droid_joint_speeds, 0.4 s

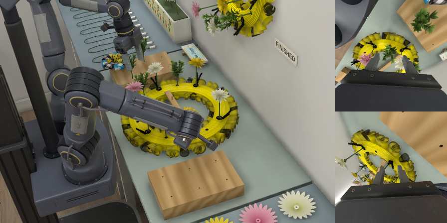R joints 40 11 15 106 23 64 -165, 409 -269 104, 19 64 -74, -73 -41 -54, 37. L joints 2 2 35 108 -16 74 -13, 340 106 195, 9 -11 -99, 76 65 0, 66. Torso joints 454. Base. Camera 59 -1425 1136, 19 77 -61, 94 -31 -10

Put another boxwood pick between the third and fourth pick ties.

[0.00, 0.00, 0.00, 0.00, 0.00, 0.00, 0.00, 0.67, 0.37, -0.35, -0.47, 0.11, 0.18, -0.03, -1.02, 0.40, 0.000, 0.000, 0.000, 0.000]
